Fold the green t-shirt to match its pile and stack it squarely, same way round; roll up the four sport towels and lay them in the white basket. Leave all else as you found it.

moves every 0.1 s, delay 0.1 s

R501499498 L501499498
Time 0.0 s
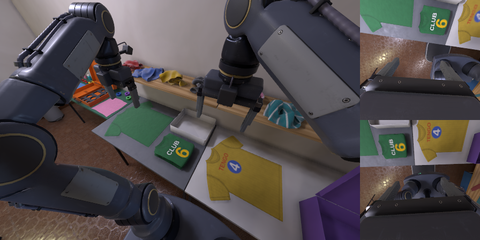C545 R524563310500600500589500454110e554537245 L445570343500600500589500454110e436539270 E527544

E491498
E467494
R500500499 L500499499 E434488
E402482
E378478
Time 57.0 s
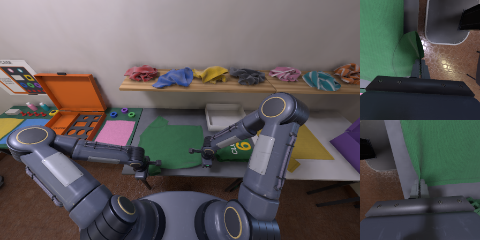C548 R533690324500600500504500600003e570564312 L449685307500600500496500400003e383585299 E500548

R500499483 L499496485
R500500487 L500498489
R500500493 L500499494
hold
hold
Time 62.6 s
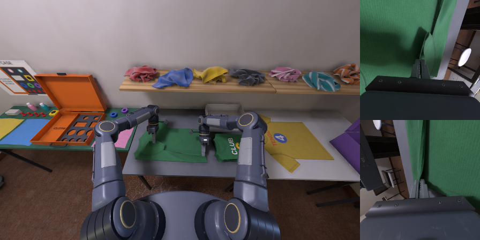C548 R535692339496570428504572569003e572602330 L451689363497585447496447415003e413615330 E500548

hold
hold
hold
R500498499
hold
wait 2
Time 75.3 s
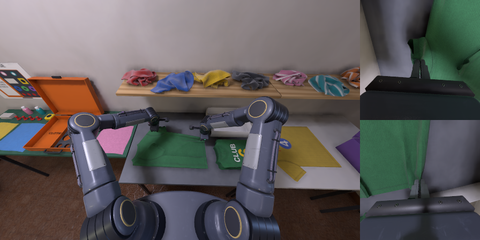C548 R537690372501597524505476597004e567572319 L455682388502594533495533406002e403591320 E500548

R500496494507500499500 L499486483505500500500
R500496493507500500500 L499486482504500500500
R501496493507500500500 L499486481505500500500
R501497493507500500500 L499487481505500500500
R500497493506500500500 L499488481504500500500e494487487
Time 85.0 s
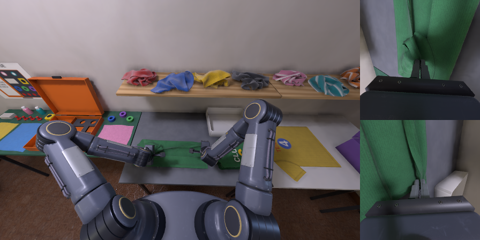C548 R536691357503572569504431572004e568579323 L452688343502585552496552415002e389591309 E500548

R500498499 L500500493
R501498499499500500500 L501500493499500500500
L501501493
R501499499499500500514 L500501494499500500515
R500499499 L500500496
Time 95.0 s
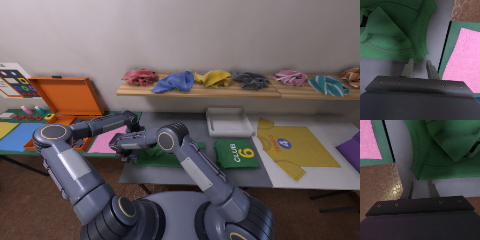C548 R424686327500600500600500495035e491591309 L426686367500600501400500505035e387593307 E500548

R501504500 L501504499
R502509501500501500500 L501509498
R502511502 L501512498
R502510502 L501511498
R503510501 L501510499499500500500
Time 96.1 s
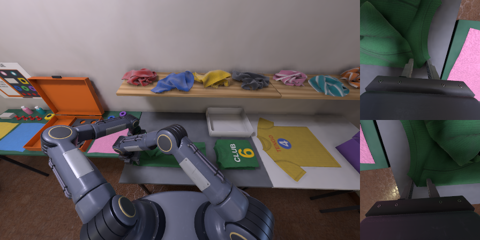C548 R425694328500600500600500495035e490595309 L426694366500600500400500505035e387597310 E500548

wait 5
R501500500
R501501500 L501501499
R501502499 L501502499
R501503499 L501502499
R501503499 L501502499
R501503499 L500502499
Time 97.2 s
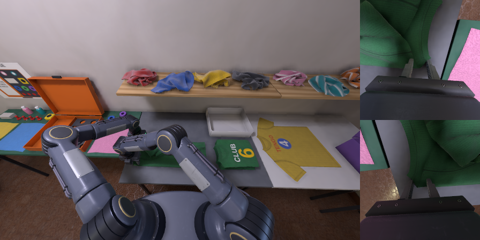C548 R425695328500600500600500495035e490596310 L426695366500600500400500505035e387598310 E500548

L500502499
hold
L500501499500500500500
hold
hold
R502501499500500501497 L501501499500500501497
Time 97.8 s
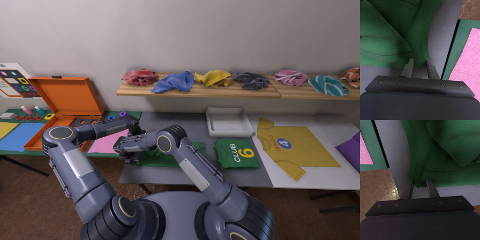C548 R425695329500600500600500495035e489596310 L426695367501600500400501505035e387598310 E500548

R503502499500500501497 L502502499
R503502499500500500492 L503502498500500500493
R503502499
R502502499500500500495 L502502499500500501495
R503502499
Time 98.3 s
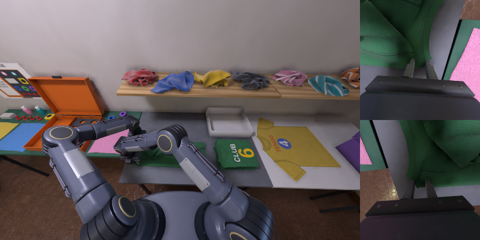C548 R426695329501600500600499495023e490595310 L426695367501600500400501505023e387598310 E500548

R503502499500500501496 L502502498500500500496
R503502499 L503502498
R503502499500500500495 L503502499500500501495
L503502499
R503502499500500501495 L503502498499500500496
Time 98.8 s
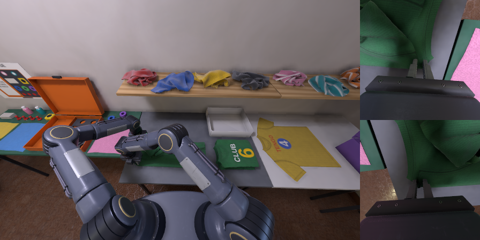C548 R427695329501600500600499494014e490595311 L427695367500600501400500505014e388598311 E500548

R503502498
R503502498500500500497 L503502499500500500497
R504502499
R504502499 L503501498500500501495
R504502498
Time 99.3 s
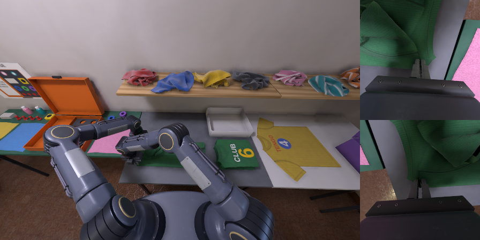C548 R427695329500600500600500494008e491594311 L428695367501600500400501505003e388598311 E500548

R504503498 L503502499
L502502499
R502502499
hold
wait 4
L500496499500500499500
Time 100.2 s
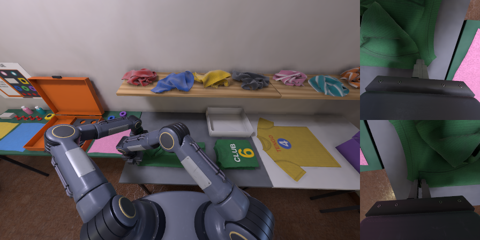C548 R428695329500600500600500494008e492594311 L429695366500600500400500505000e389598311 E500548

L500492499499500498522
L497493500499500497500
L494496501500500496538
L494498500500500496500
L497499500500500497500
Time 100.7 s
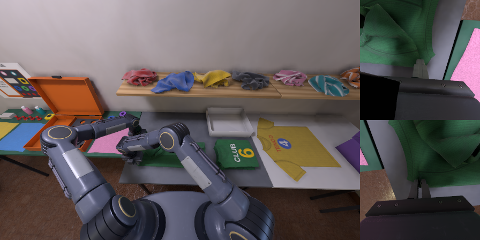C548 R428695328500600500600500494008e492593311 L427693367505600499400505505011e386598308 E500548

L500500500
hold
L500501499
L501502499
L501503499
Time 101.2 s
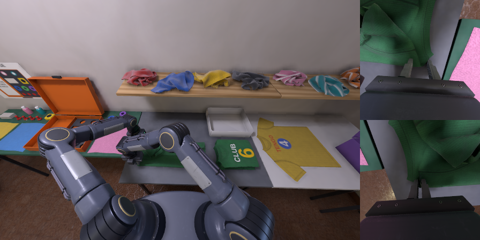C548 R428695328500600500600500494008e492593311 L426693367507600499400507505038e386599308 E500548

L501503499
hold
hold
hold
L501500500
L501502500
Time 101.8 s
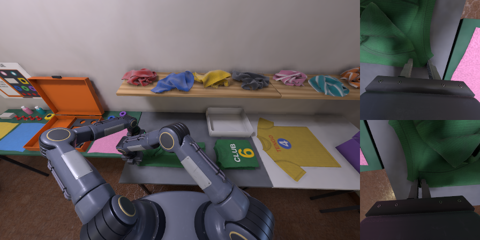C548 R428695328500600500600500494008e492593311 L427695367507600499400507505038e386599309 E500548

L501503499
L500502499
L500502499
hold
hold
L500503499
hold
hold
L500502499500500500496
L501502499
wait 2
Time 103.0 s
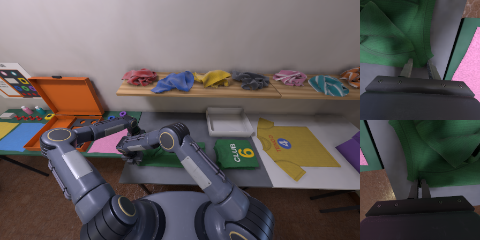C548 R428695329500600500600500494008e492594311 L427695367508600499400508505038e386600309 E500548

hold
L500502498500500501497
L500502499500500501494
L500503499
hold
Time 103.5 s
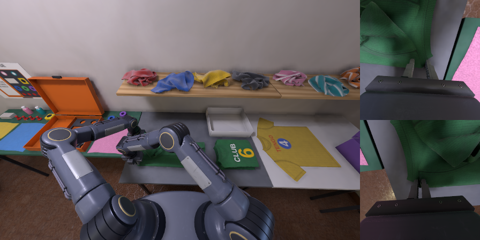C548 R428695329500600500600500494008e492594311 L427695367508600500400508505030e386600309 E500548

L500502499
L500502499500500500495
hold
L500502498500500501500
hold
L500503499500500501494
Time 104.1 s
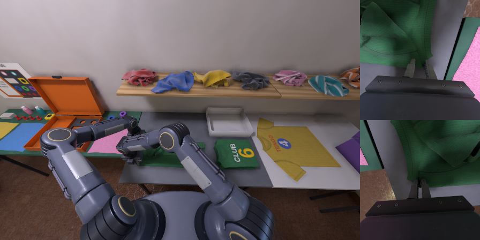C548 R428695329500600500600500494008e492594311 L427695367508600500400508505025e386600309 E500548

hold
hold
L500502498
L500502498499500501494
hold
hold
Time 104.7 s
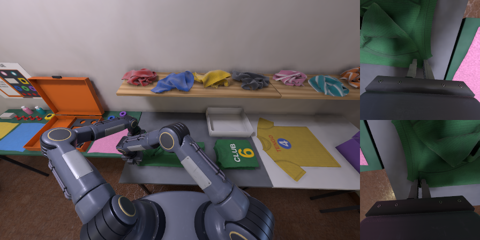C548 R428695329500600500600500494008e492594311 L427695367508600499400508505016e386600309 E500548

hold
L500503499500500500494
L500502499
hold
L500503499500500501500
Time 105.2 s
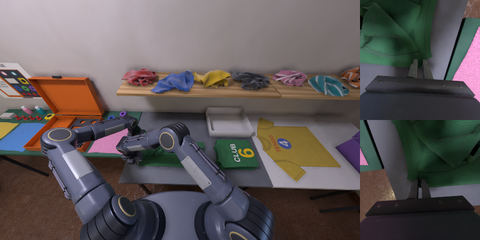C548 R428695329500600500600500494008e492594311 L427695367508600499400508505012e386600309 E500548

L500502499500500501496
hold
L501503499500500500497
hold
hold
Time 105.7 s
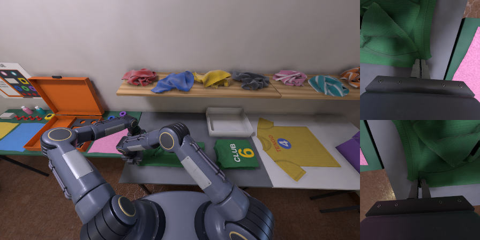C548 R428695329500600500600500494008e492594311 L427695367508600499400508505003e386600309 E500548

L501502498
hold
hold
hold
hold
hold
hold
hold
hold
L502503499
hold
L501502499
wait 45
R506498498500499501500 L506498498501500502500
R510492498500499502500 L511492498501500504500
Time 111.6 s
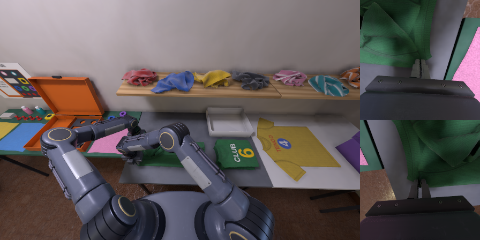C548 R429695328500600500600500495007e493592311 L428695367507600500400507505003e387599309 E500548

R515484498501500504500 L516485498502500505500
R518479498501500505500 L519479498503500506500
R520476497501499506500 L521476498503500507500
R520477498500499506500 L523476499503500507500
R520477498501500506500 L523477499503501507500
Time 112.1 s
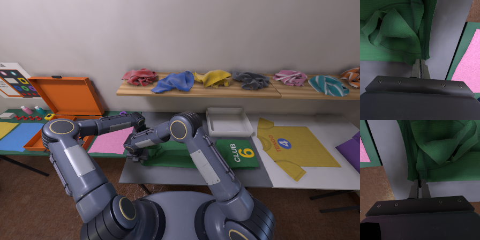C548 R438685328490600501599510496007e505578313 L438684366495600504400495505003e394588312 E500548

R521478498502501506500 L522478498503501507500
R521478498502500506500 L522479498503500506500e517488507
R522478498501500506500 L523478498503500506500e518489507
R522478498502500506500 L523478498503501507500e520489507
R522478498502501505500 L524478498503501507500
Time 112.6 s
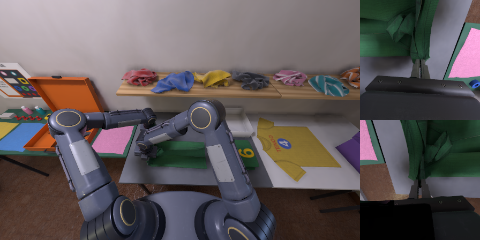C548 R449673327479598505598522496007e520564311 L449673365483598510402483506003e404580316 E500548

R522479498502501505500 L524479498503500506500
R522481498502500506500 L522480498503500506500
R519484499502500505500 L518484498502501505500
R514488499501500503500 L514488499501501504500
R507494499 L507493499501500502500
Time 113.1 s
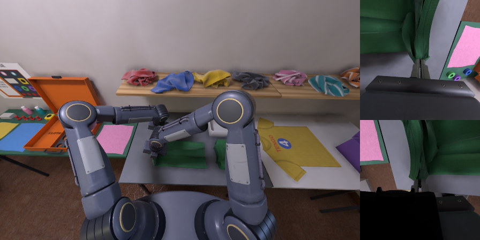C548 R458664327470595509595530496007e531556307 L459664365474596515404473506003e413576318 E500548

hold
R500500499500500500500 L500500499
hold
hold
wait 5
B500496500
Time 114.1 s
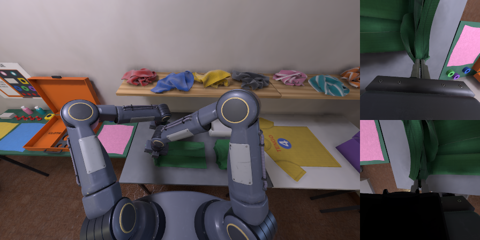C548 R459663327470595508595531496007e534555306 L460663365473595515404472505003e415575318 E500548

B499485500
B499471500
B498457500
B498448500
B498445500
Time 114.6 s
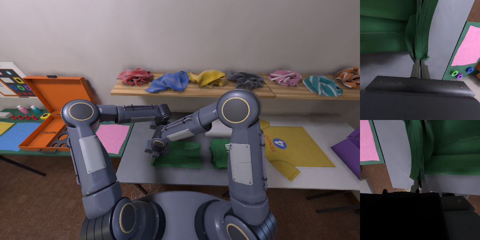C548 R460663327470595508595531496007e538555306 L461663365473595515404472505003e419575318 E500548

B498445500
B498454500
B499463500
B500479500
hold
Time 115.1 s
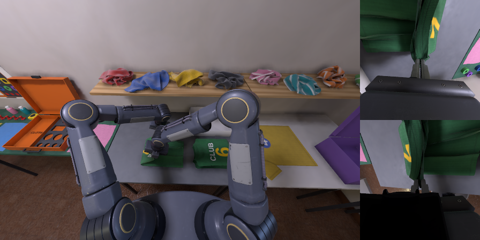C548 R459663327469595508595531496007e533555307 L460663365473595515404472505003e414575319 E500548

hold
hold
hold
hold
hold
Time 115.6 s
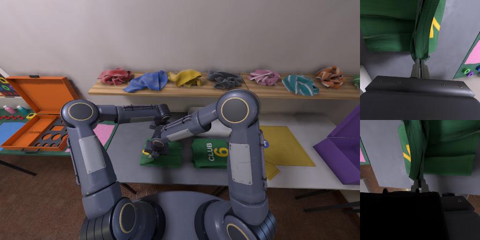C548 R459663327470595508595531496007e534555306 L460663365473595515404472505003e415575319 E500548

hold
hold
hold
R504502499500500502500 L504502499500500502500
R508506498500500504500 L509505498500500504500
R514509498499500507500 L516509498499499507500
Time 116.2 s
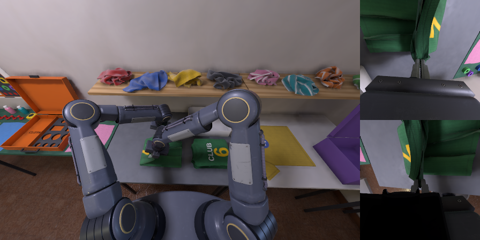C548 R461664326467594508594533496007e536555307 L462664365471594515405470505003e418576320 E500548

R517511498499499509500 L520511498499499509500
R519513498499499510500 L521513498499500510500
R519513498499500510500 L519513498500500509500
R518514498499500509500 L519514498500499508500
R518514498499499508500 L519514498499499508500
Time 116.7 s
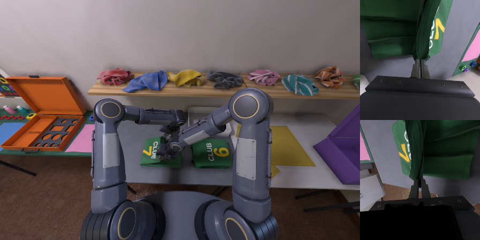C548 R470672326451587506587549496007e547559312 L472672364455588513411454504003e435583329 E500548

R518514498499499506500 L519514499498499507500
R519515498499500506500 L520515498499499506500
R519516498499500506500 L519515498499499506500e528522508
R519516498499499506500 L519515498499499506500
R519516498499499505500 L518516498498499505500
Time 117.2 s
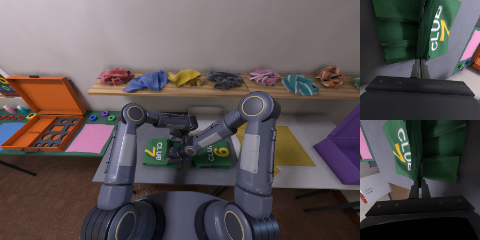C548 R480680325441581504581559496007e561569319 L482680363444583509417444504003e452593333 E500548

R518516498500499505500 L517516498498499505500
R514513498500499505500 L513513499499499504500
R509509498 L510509499500500503500
R504504499500500501500 L505504499500500502500
hold
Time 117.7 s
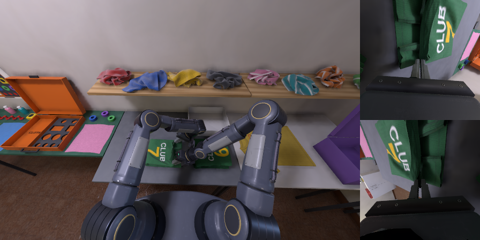C548 R487686325436577503577564496006e571578322 L489686363439579507421438504003e461600333 E500548

hold
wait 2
R499500499 L499499500
R499501499
hold
hold
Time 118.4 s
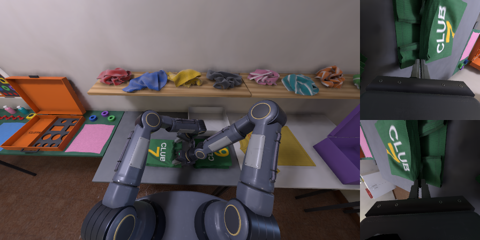C548 R487686325436577503576564496006e572579322 L489686363438578507422438504003e462600333 E500548

R499499499
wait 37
R500501499500500499500 L499501500500500498500
R500502499500500497500 L500502500499499497500
R500504499500500495500 L500504499499499496500
R501505499500500493500 L501505498499499494500
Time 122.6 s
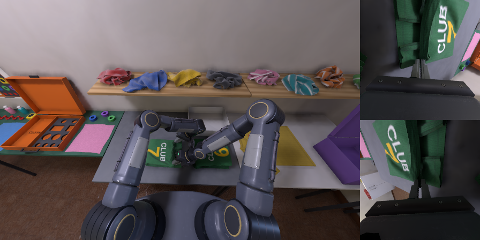C548 R487687325439579503579561496006e567577322 L489687364441581505419441504003e461601334 E500548

R501505498499500493500 L502505499499499493500
R501505498500500493500 L501505499498499494500
R501504499500500494500 L501504500498499495500
R501502499500500496511 L500503500499500496515
L500501499500500498500
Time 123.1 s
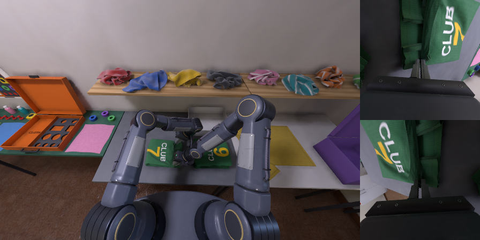C548 R488690325448585503585552496007e558572321 L490690364450586502414450504003e456601335 E500548

L501500499
hold
hold
hold
R500500499500500499500 L500499499
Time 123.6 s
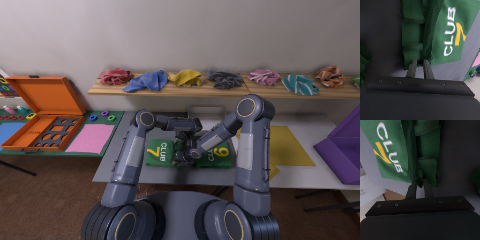C548 R488690325448585503585552496018e557572321 L490690364450587502413450504018e456601335 E500548

R506500499500500497500 L506500499500500498500
R514500499500500495500 L514500499500500495500
R520501498500500492500 L520500498500500492500
R521501498499500489504 L521500498500500490504e496503501
R514497498499500487500 L514497498500500489500e486502502
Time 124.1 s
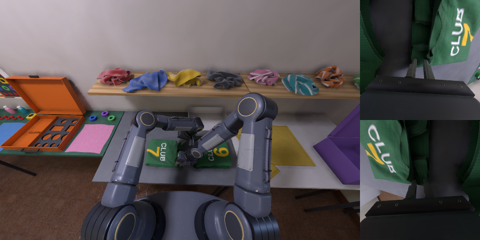C548 R496690324459591502591541495018e556567318 L498690363460592502409460504018e456602335 E500548

R507494499500500487509 L506494499499500488509e479496501
R502489499500500486500 L502488499499500487500e474492500
R501484499500500486508e484485487 L501484499500500486511
R497484499500500487500e486489490 L497484499500500487500
R493488500499500488505e482493493 L493487499499500488505
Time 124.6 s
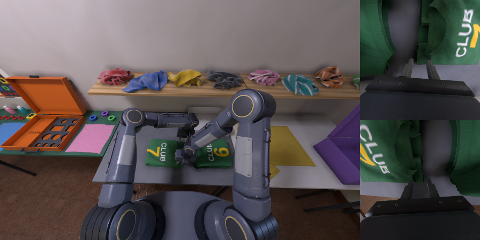C548 R498685324480598501598520495035e547560313 L500685363480598501402480505035e446599335 E500548

R490492500499500491500e481497496 L490492498499500491500
R490495499500500494500e484499498 L490495498500500493500
R493497499500500497500 L494497499
L498498499
hold
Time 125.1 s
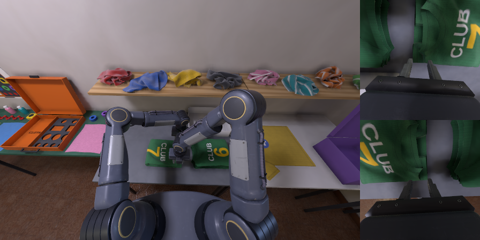C548 R494682325493600500600507495040e539558310 L496682363493600501400493505040e433596333 E500548

hold
hold
hold
R495500502500500499500 L493500500500500499500
R490501505500500497503 L486502501500500498503
R485505507500500496500 L481505502500500496500
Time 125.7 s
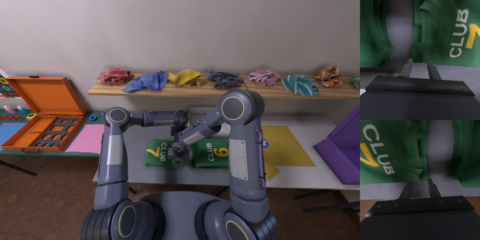C548 R491682326495600500600505495040e536559311 L493683363495600500400494505040e429596333 E500548

R484509507501500496504 L480508502499500496504
R490513504501500496500 L487512501499500497500
R496515501500500497500 L494516500500500498500
R499515500 L499516499
R500513500 L500513499
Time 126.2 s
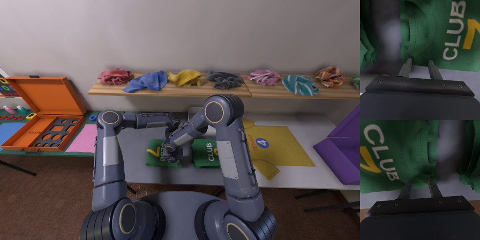C548 R487689328501600500600499495044e528564314 L487689364500600500400500505044e423599332 E500548

R500508499 L500507499
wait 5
L501500499
hold
L501499499
L501499499
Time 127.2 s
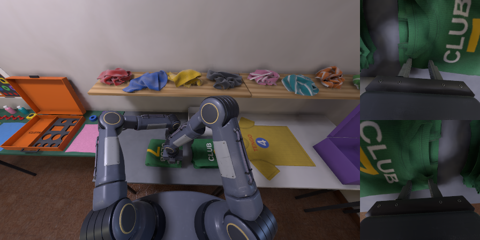C548 R487692328500600500600500495044e526566315 L487692364500600500400500505044e423601332 E500548

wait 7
R501500499
hold
L500500499
R500501499 L500501499
hold
hold
L501500500
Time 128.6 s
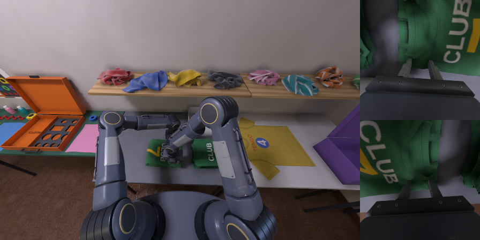C548 R487692328501600500600499495044e525566315 L487692364500600500400500505044e423601332 E500548

R500500499
L501501499
R501501500
hold
L500499499
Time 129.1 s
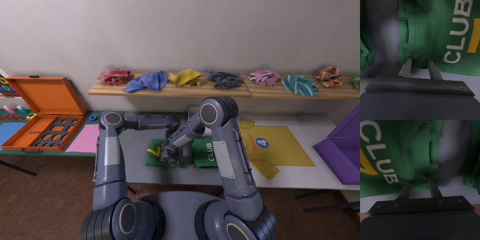C548 R487693328500600500600500495044e525567315 L487693364500600500400500505044e424601332 E500548

R500499499
L500499499500500499500
hold
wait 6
R502500499 L502500499
R504500499 L504500499
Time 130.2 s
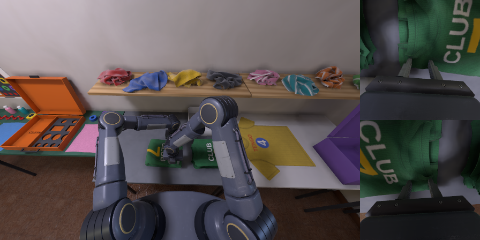C548 R487693328500600500600500495044e525567315 L487693364500600500400500505044e423601332 E500548

R505500499 L505500499
R505500499 L506500499
R505501499 L506500499
R506501499 L505500499
R506501499 L505500499
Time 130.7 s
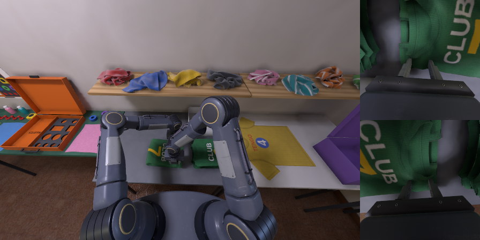C548 R489693328500600500600500495044e526566315 L490693364500600500400500505044e426602333 E500548

R506500499 L505500499
R505500499 L505500499
R505500499 L505500499
R504501499 L504500499
hold
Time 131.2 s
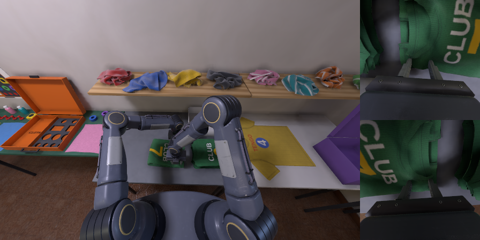C548 R492693328500600500600500495044e528566315 L492693364500600500400500505044e428602333 E500548

hold
hold
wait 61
L500500499500500501500
R500500499500500501500 L500500499500500502500
R500500499500500502500 L500500499500500504500
